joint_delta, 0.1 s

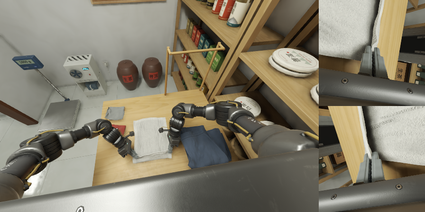R joints 50 19 -93 74 -71 5 55, 315 -106 842, -54 28 -80, 83 0 -56, 3. L joints 43 27 -87 77 -61 11 49, 313 109 840, -47 -53 -70, -83 0 56, 3. Torso joints 937. Base. Head -9 54. Camera 122 -11 1623, 58 -9 -81, -15 -99 0

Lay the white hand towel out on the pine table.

R500499499496501501497517 L500498499496500502498517 B500500500 E499500
